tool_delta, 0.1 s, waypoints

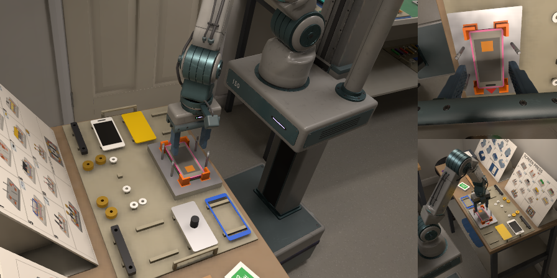R 45 654 707, 0 100 0, -89 0 -45, 64. Base. Camera 746, 9 66 75, 99 -14 0

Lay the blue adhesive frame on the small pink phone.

R641474527500500500505 B500500500
